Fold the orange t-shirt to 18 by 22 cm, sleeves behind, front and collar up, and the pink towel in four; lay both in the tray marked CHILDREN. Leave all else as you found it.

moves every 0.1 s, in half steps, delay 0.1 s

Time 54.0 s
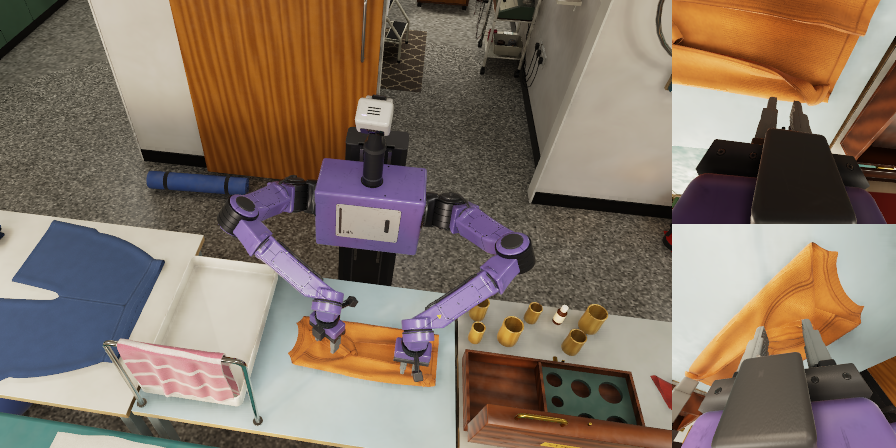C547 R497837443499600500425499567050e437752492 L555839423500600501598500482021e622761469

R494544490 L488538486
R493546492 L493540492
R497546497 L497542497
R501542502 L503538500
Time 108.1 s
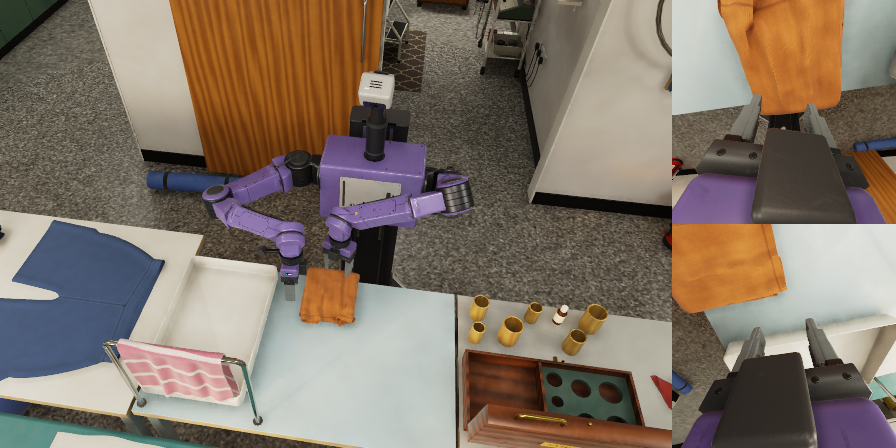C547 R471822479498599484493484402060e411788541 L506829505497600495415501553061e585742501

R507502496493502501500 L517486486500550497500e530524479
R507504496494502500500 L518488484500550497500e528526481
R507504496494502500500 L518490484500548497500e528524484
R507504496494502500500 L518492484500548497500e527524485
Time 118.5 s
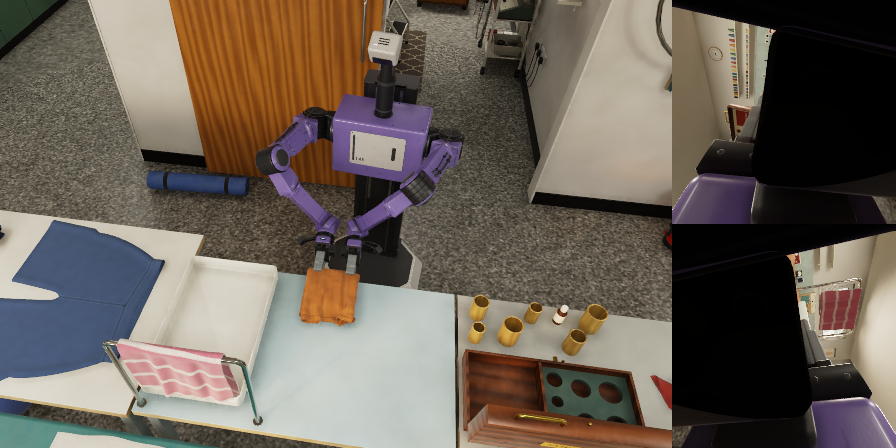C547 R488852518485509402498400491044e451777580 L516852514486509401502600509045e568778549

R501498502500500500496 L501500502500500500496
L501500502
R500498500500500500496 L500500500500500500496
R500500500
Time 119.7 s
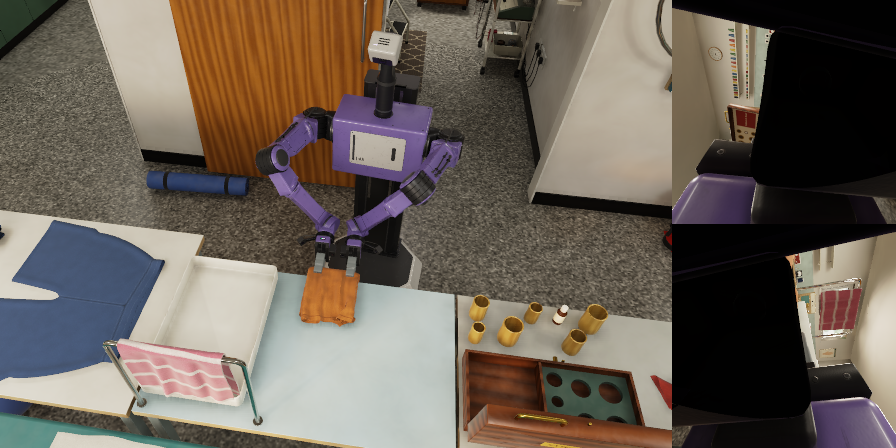C547 R488852518485509402498400491020e451776580 L516852514486509401502600509021e568778549

R500500500500500500496 L500500500500500500496
hold
R500500500500500500497 L500500500500500500496
hold
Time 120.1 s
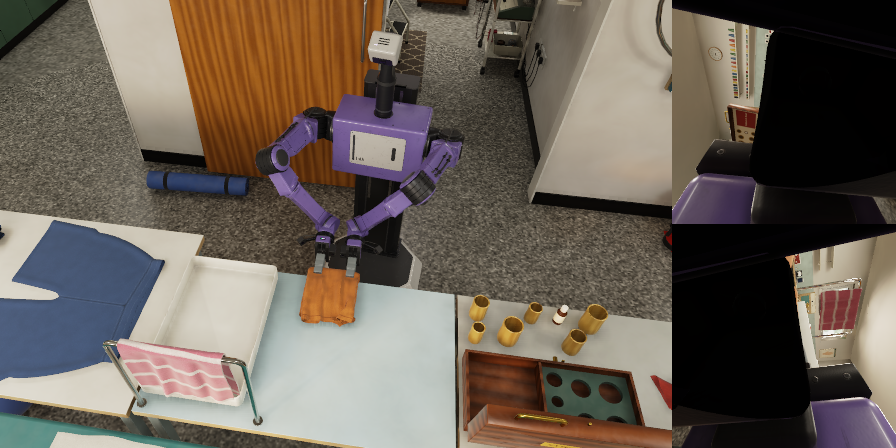C547 R488852518485509402498400491011e451776580 L516852514486509401502600509011e568778549

R500500500500500500497 L500500500500500500497
hold
hold
hold
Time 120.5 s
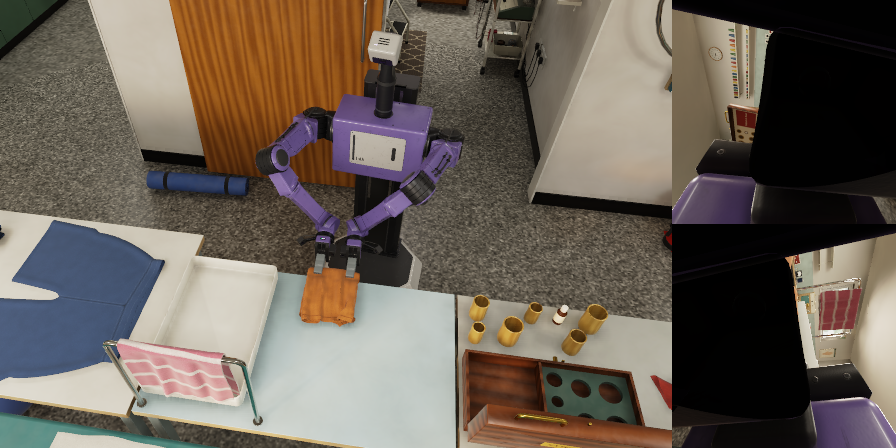C547 R488852518485509401498400491009e451777580 L516852514486509401502600509009e568778549

R501500502500500500497 L500500500500500500497
R501500502500500500505 L500500500500500500505
hold
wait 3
R500492500e504486499 L501490502501500502500
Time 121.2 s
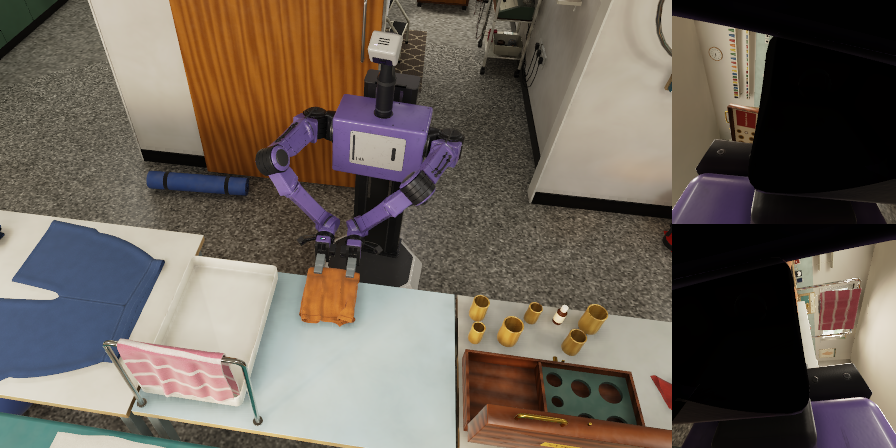C547 R489852518485509401498400491008e451777580 L516852514486509401502600508008e568778549

R500482500503500500500e510468499 L501480502503500500500
R500468500507500499500e520442501 L500466500507500499500
R500456500511500498500e516426510 L500456500511500498500
R499446498519500497500 L500446500517500498500
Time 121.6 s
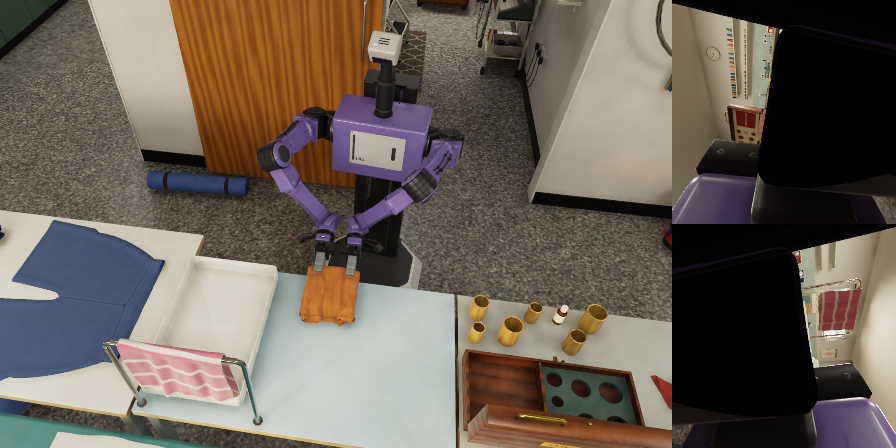C547 R489847518486512402498401488008e453769580 L516847514485512402502599512008e570773549

R499440498524502497500 L502442499524500497500e549432495
R499442498531502497500 L500442500530500495500e557432496
R500444500534500497500 L500444500534500494500
R500450500536500495500 L498450501536500495500
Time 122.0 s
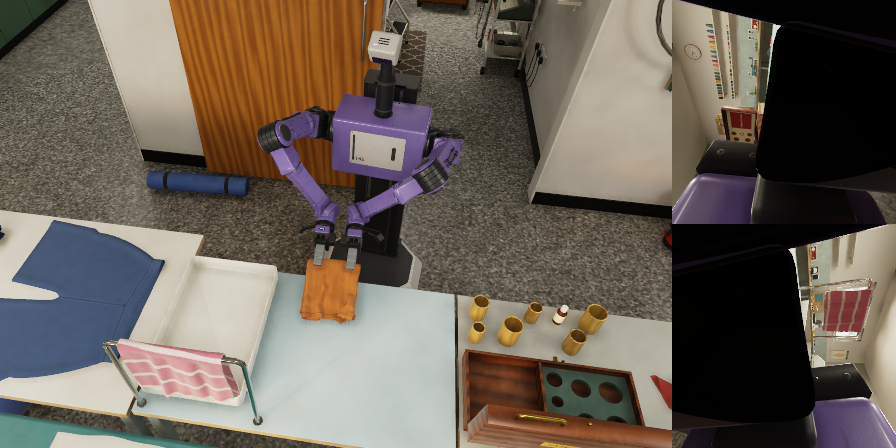C547 R488838518486528405496404472008e454751587 L516838514486528405505596528008e579762548

R501452502537500494500e493418565 L498454501536500495500
R501456502537500494500e493428565 L498456501536500495500
R501458502537500494500 L501458502537500494500
R501460502537500494500 L501460502537500494500
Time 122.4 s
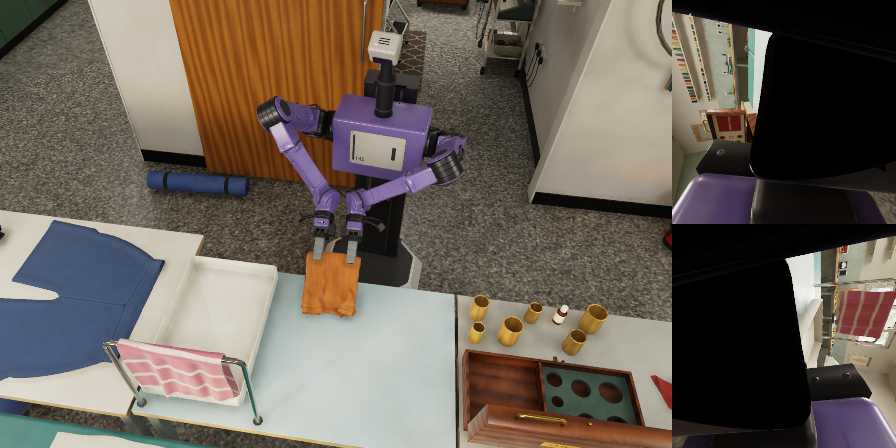C547 R488831518486546412493411455008e453741595 L516831514487545412507589545008e586755548

R501460502537500494500 L500460500536500495500
R501462502537500494500 L498462501537500497500
R500464503537500494500 L500462503537500497500e544492499
R500462503537500494500 L500462503536500495500e538496498
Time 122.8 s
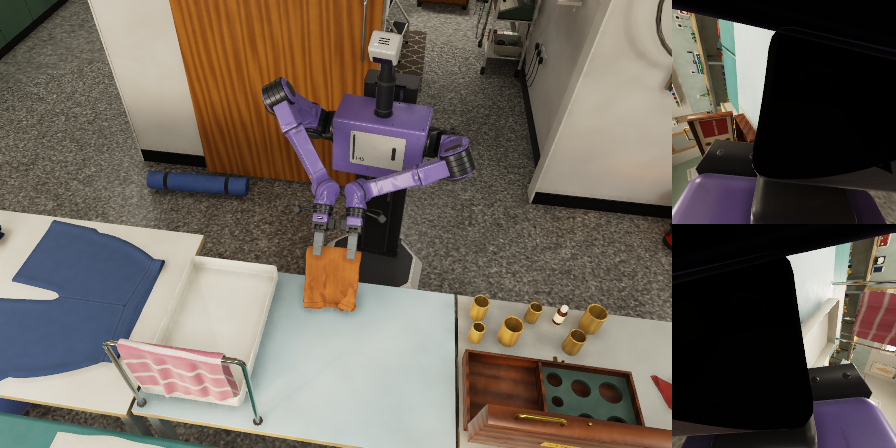C547 R488824518488566426490425435008e460728607 L516824515489566425510575565008e597750549

R501460502537500494500 L501462502536500495500
R504458499534500494500 L501462502537500494500
R504460502534500494500 L501462504537500494500
R504462505537498494500 L498462504537500494500
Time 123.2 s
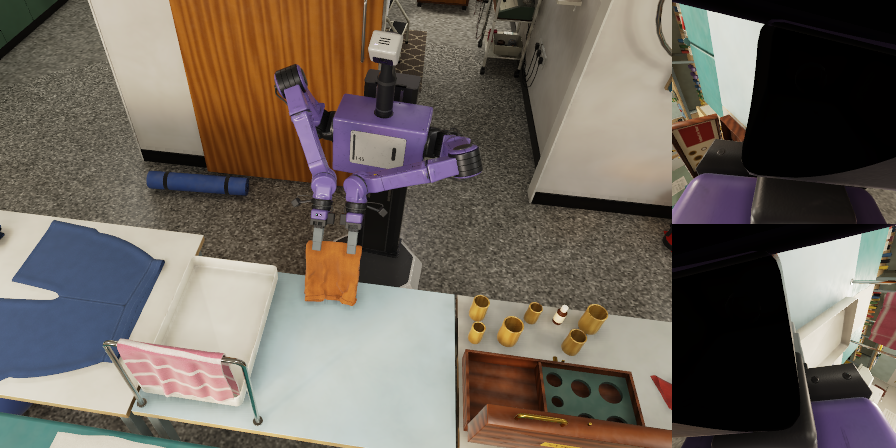C547 R488818518490578439488438423008e467722611 L516818515491579439512562578008e600750549

R501464507539498493500 L497460505536500495500
R499462508540498494500 L500460506536500495500
R502460509540500494500 L502456506536500495500e499504498
R504456510537500494500 L504454507537500494500
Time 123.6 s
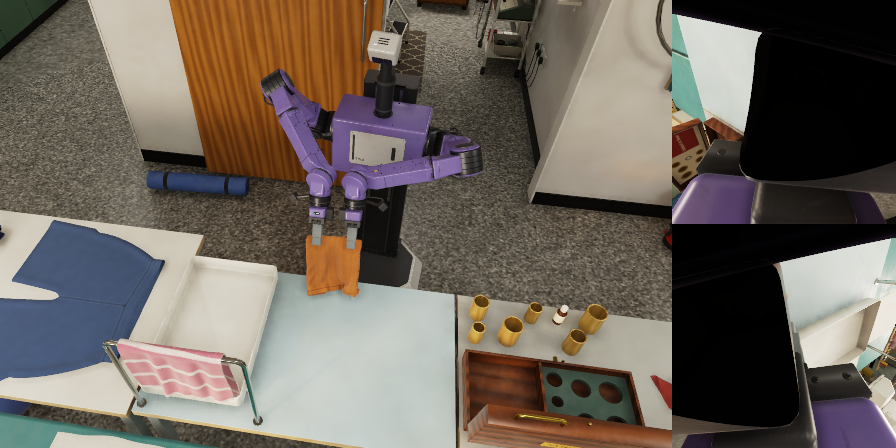C547 R488810519494591460486459410008e455727610 L516810516494591459513542590008e602749549

R504452510537500494500 L502452509537500494500
R501446513536500495500 L501446513536500495500
R500440516533500495500 L500438516533500495500
R503436519527500495500 L501434520527500498500
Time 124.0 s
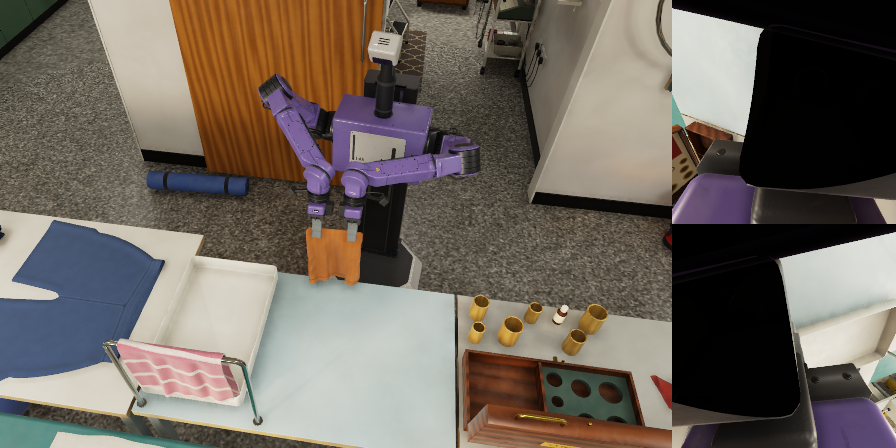C547 R489803521496597477485477404008e455729608 L516803517497597477514524596008e600749550

R506432522520500496500 L503432521520500499500e486482512
R504432523513500499500 L503434524511500498500e492478515
R504436526 L504436526e496476517
R503442524 L504442526
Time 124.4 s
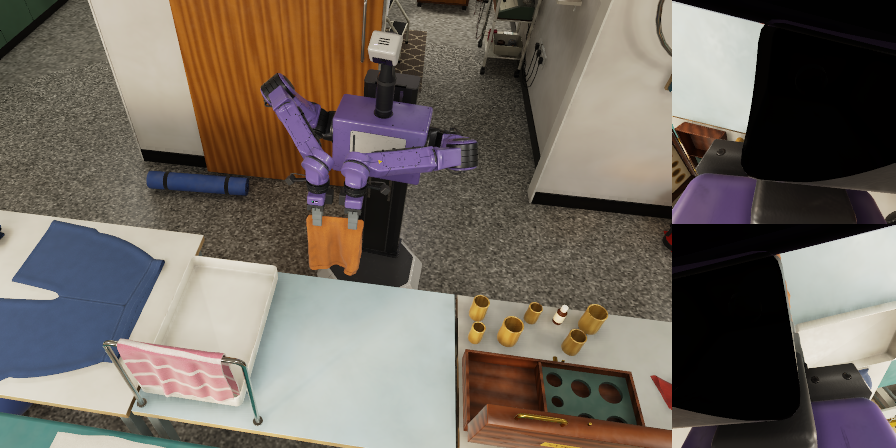C547 R489791524498599488485488402008e457728607 L516791521498599487515513598008e598746552

R504450523 L504450523
R503460519 L503462519
R503472513 L503472513
R501484507 L501484507
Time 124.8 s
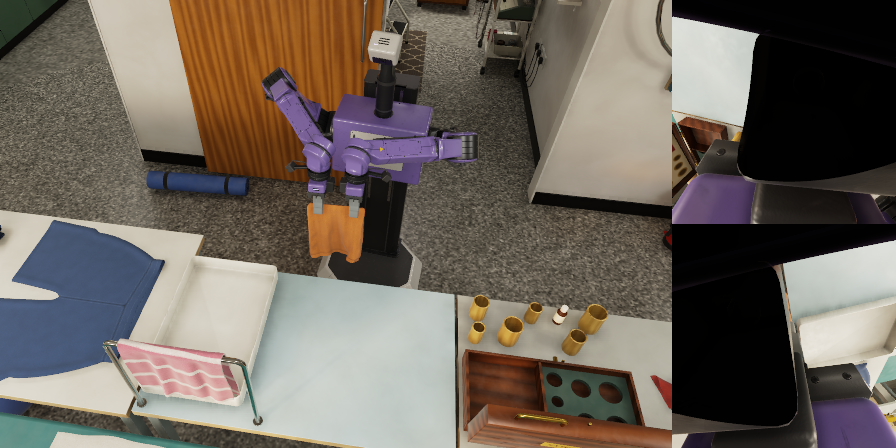C547 R490783529498599488485488402008e458725612 L517783525498599488515513598008e598741555

hold
hold
hold
hold
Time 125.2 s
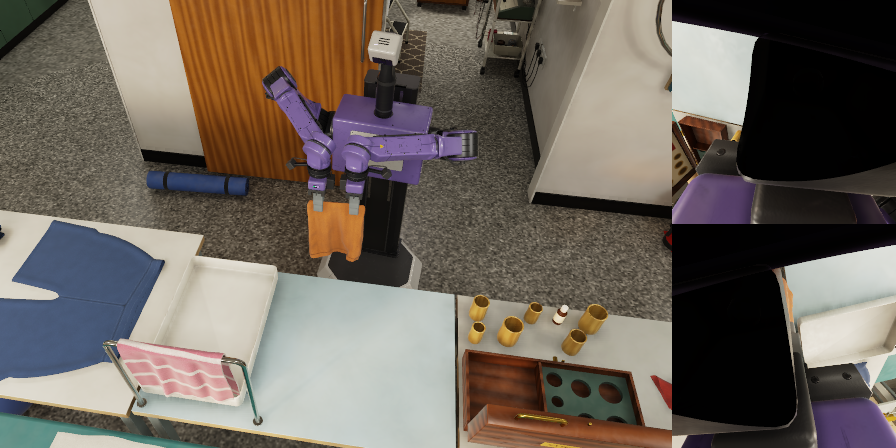C547 R490782529498599488485488402008e458725612 L517782525498599488515512598008e597740556

hold
hold
hold
hold
